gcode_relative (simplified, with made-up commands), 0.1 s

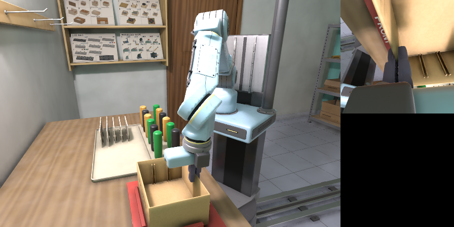R 619 256 88, -4 -7 -100, 87 -50 0, 2. Camera 996 536 427, -68 -66 -33, -69 72 -2

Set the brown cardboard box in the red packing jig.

G91 G1 X0.0 Y0.2 Z-2.1 A0.0 B0.0 C0.0 S0.5
